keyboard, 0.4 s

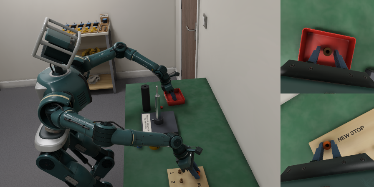R 182 984 886, 48 87 -12, -23 -1 -97, 24. L 146 993 1555, 37 93 4, 10 0 -99, 45. Base. Camera 1015, -4 52 85, 100 8 0

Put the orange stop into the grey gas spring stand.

R> r11 x24 L> a2 r12 x1
